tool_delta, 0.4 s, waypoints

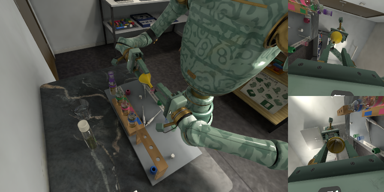R 24 397 477, 48 18 -86, -16 98 12, 54. L 84 396 394, -49 0 87, 0 -100 0, 36. Base. Camera 607, 4 74 67, 100 -6 0

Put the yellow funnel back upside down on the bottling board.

R487497504521502509497 L500499500500500500500 B500500500
